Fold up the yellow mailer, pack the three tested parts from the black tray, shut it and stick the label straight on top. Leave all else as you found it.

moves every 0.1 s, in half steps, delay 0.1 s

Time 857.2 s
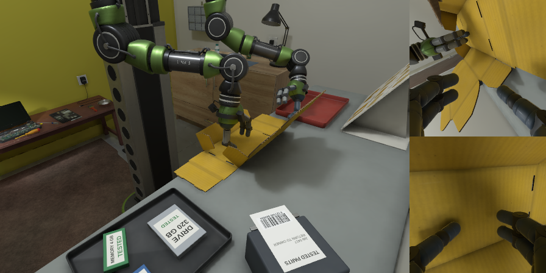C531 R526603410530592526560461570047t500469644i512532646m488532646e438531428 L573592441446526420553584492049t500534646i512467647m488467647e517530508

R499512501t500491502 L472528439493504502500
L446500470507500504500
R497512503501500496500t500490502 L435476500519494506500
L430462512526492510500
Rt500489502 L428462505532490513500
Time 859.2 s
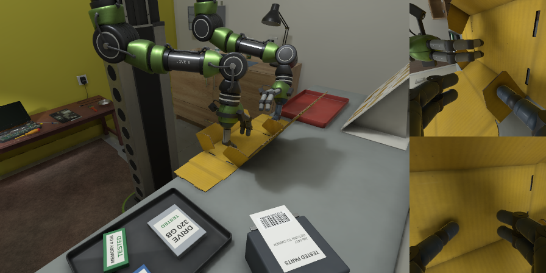C531 R527603410530592526560461570049t500467646i512532646m488532646e438531428 L554590429447536423542590514050t500534645i512467647m488467647e504531510

L507514596505506524500
L491516611517506537500
L482516614522506542500
Rt500484501 L472512602526504543500
L464510586529504543500
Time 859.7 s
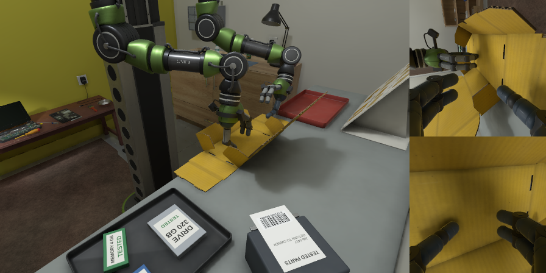C531 R527603410530592526560461570049t500467646i512532646m488532646e438531428 L555592449438529427526595516050t500534646i512467647m488467647e507531510

L458508573530502544500
L449512559529502543500
L432524521526500537500
Rt500484501 L424532485518500528500
L454514455512502511500
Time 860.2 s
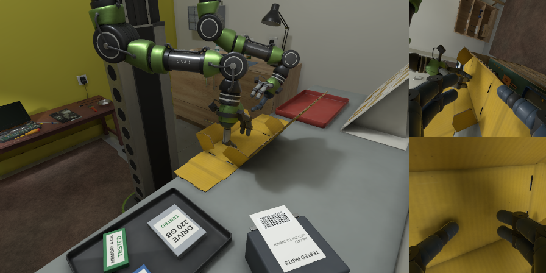C531 R527603410530592526560461570049t500466646i512532646m488532646e438531428 L545594462431524432499594534050t500534646i512467647m488467647e506531511

L495488444505504494500
L517468434502508483500
L515464424500512476500
Rt500484500 L494470418500514473500
L475478418499516472500
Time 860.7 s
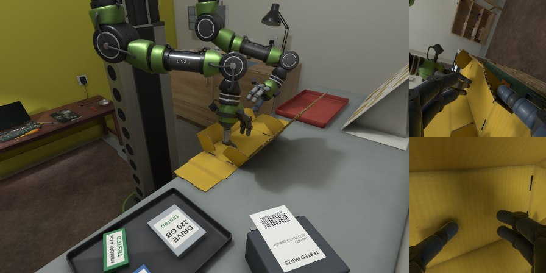C531 R527603410530592526560461570049t500466646i512532646m488532646e438531428 L543592450429531437506592538051t500535646i512467647m488467647e506531510

Rt500484500 L451492426497516473500t500499499
L438506438498516476500
Rt500484501 L426522459498514485500
L427532476498510493500
L444530492499506499500
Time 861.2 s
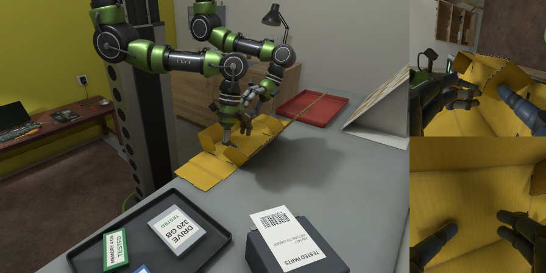C531 R527603410530592526560461570049t500466645i512532646m488532646e438531428 L534591438429542444525590535050t500534645i512467647m488467647e502531512

L477516498
Rt500484502 L524492506500496503500t500500501
L566474517500490506500t500501501
Rt500483502 L587474542501484517500
L582484559502482524500
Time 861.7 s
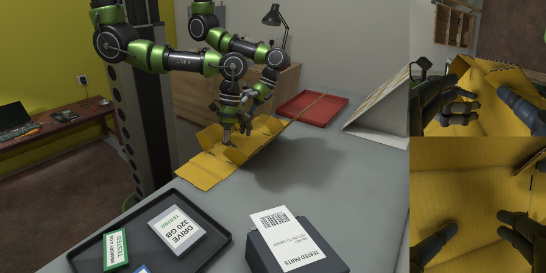C531 R527603410531592526560460570049t500466645i512532646m488532646e438531428 L533591438428541443524591535050t500534646i512467647m488467647e502531511

L555494550502486521500
L528500529
hold
hold
L499502499500500500500
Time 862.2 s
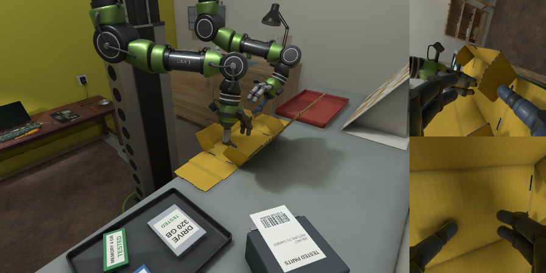C531 R527603410530592526560461570050t500466646i512532646m488532646e438531428 L543590446429534438512592537050t500534646i512467647m488467647e506531510

hold
hold
L510506525504488501500
L521510551506476503500
L529518572509466502500
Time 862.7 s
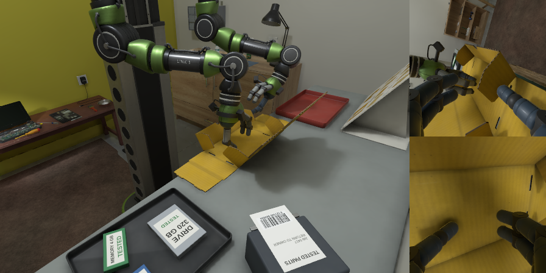C531 R527603410530592526560461570049t500466646i512532646m488532646e438531428 L544590447430534437510592538050t500534646i512467647m488467647e506531510

L529524578509464502500
L523536575509466502500
L516550569507468501500
L511564550503474497500
L508572529500478492500
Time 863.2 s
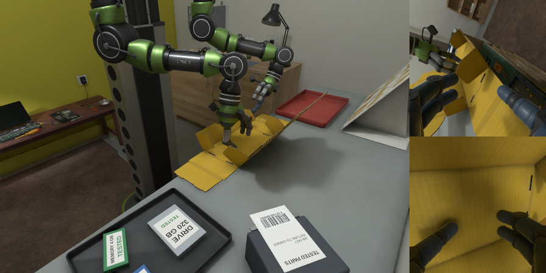C531 R527602410530592526560461570050t500466646i512532646m488532646e438531428 L550598463448537423498590544050t500534646i512467647m488467647e499531512

L518558501492484482500
L527532479488488475500
L526492475484492479500
L513456480484494491500
L502434486483500501500
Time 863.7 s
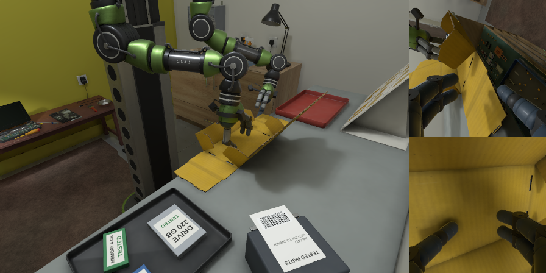C531 R527603410530592526560461570050t500466646i512532646m488532646e438531428 L554603462459536416505593537050t500534646i512467647m488467647e499531512

L494426483479506505500
L489434479472512504500
L485444475467514500500
L482454470465516500500t500498499
L479458461465516503500
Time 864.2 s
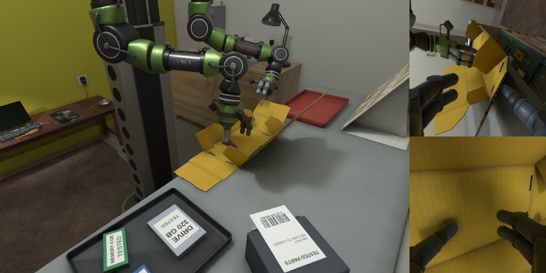C531 R527602410530592526560461570050t500466646i512532646m488532646e438531428 L552588458453518414505598518051t500535646i512467647m488467647e497531512

L475464453464516510500t500498499
L474470449465516514500t500498500
L475480444465516520500
L476494446468514520500
Rt500484501 L483522457478512515500
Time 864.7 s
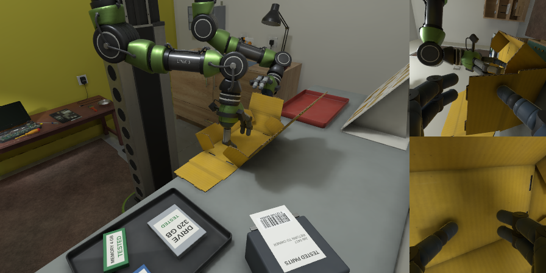C531 R527602410530592526560461570050t500466646i512532646m488532646e438531428 L547582448443492418496600494049t500533645i512467647m488467647e504531511

L490546472492508506500
L495546482510508493500
L494532486525508482500
L492512485533508473500t500503501
L488502484537508472500t500507501i500497500m500497500
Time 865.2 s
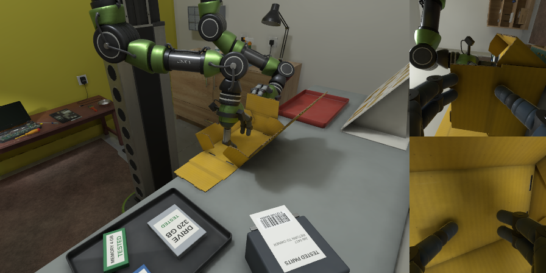C531 R527603410530592526560461570050t500466646i512532646m488532646e438531428 L545588444437499422499600499048t500532645i512467647m488467647e507531510

L489498482536508470500t500507501
L489498485534506472500m500498500
L491498486533504473500t500501500i500498500
L491498486533502473500
L489498485533502473500t500499499
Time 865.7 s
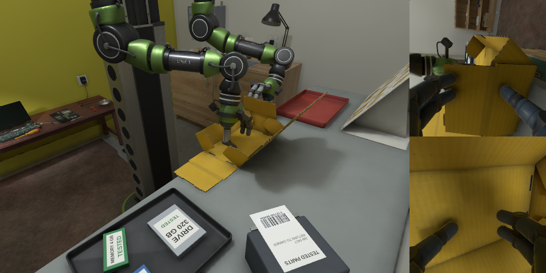C531 R527602410530592526560461570050t500466646i512532646m488532646e438531428 L543588442437527427518596520057t500538646i512464646m488465646e501531512

L489498485531502472500
L489498485530502473500
L489500485530502473500t500503500i500497500m500496500
L488506484531502475500
L488516484531502475500t500504500i500495500m500495500
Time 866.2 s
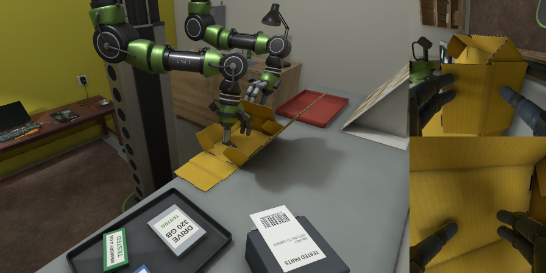C531 R527602410530592526560461570050t500466646i512532646m488532646e438531428 L541588439445556439538583542060t500539645i512462646m488462646e496531516

L488526484525502479500t500504500i500495500m500495500
L490534488518500484500t500504500i500494500m500495500
L494542492507500493500i500497500m500497500
L497546497499500501500
L499536499
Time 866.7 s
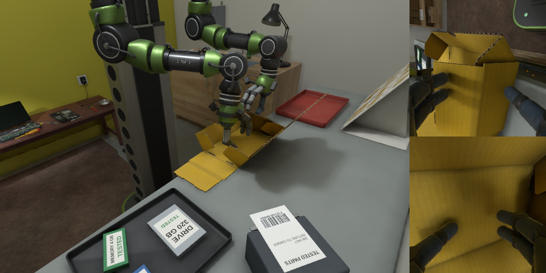C531 R527602410531592526560461570050t500466646i512532646m488532646e438531428 L539595437450567445546574550072t500544645i512454646m488454646e497531516

Rt500484500
Li500503501m500503501
Li500505501m500505501
Rt500484501
Li500506500m500506500
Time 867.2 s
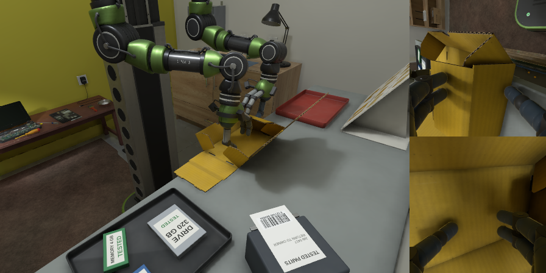C531 R527603410531592526560460570050t500466645i512532646m488532646e438531428 L539597437449566444544575548073t500544645i512453647m488453647e497531516

Li500506500m500507500
R496506499 Li500507500
R496488499 Li500507500m500507500
R490466496504500498500
R480442490506500500500t500488501 Li500506500m500507499
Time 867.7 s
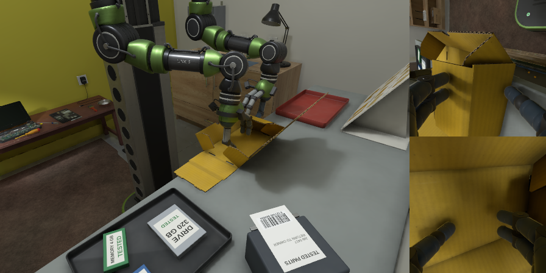C531 R526601410530592526560460570061t500454646i512532646m488532646e437531428 L539597437449566444544575548070t500544645i512456647m488456647e497531516

R472424483507500495500t500503500 Li500506500
R465416476507500490500t500512499 L499502501
R463416472505500486500t500513499
R463416469505500483500t500509499 Lm500503500
R466430469506518478500 Li500504499
